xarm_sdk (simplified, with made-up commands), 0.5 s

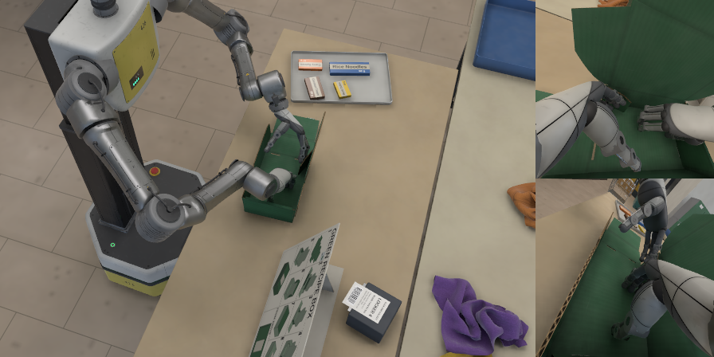R 576 -52 18, 6 1 -100, 18 98 2, 71, tips 11 6 133, 25 93 135, 7 93 135, -11 95 131. L 561 59 83, -2 -78 -63, -89 -27 36, 104, tips 9 10 133, 25 -107 136, 7 -113 135, -12 -113 131. Base. Camera 905 -1062 1713, -19 52 -83, 94 35 1
right.set_servo_cartesian([575.7, -51.8, 18.0, 178.9, 3.3, 169.6])
right.set_gripper_position(580)
right.move_thumb(11.3, 5.9, 133.3)
right.move_index(25.0, 92.9, 135.2)
right.move_middle(6.5, 92.8, 135.3)
right.move_ring(-11.1, 94.6, 131.4)
left.set_servo_cartesian([560.7, 59.1, 83.1, 150.1, -43.4, -51.6])
left.set_gripper_position(849)
left.move_thumb(8.8, 9.8, 133.0)
left.move_index(24.6, -107.3, 135.7)
left.move_middle(6.7, -112.8, 135.5)
left.move_ring(-11.6, -113.4, 131.3)
base.move(0.0, 0.0, 0.0)

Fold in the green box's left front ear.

right.set_servo_cartesian([574.9, -53.9, 3.6, 178.4, 3.2, 169.8])
right.set_gripper_position(555)
right.move_thumb(11.3, 9.8, 133.4)
right.move_index(25.0, 93.5, 135.5)
right.move_middle(6.5, 92.3, 135.3)
right.move_ring(-11.2, 95.0, 131.3)
left.set_servo_cartesian([520.7, 105.3, 140.5, 172.1, -48.8, -63.8])
left.move_thumb(9.2, 10.1, 133.7)
left.move_index(24.5, -112.3, 135.4)
left.move_middle(6.7, -112.9, 135.5)
left.move_ring(-11.6, -112.9, 131.8)
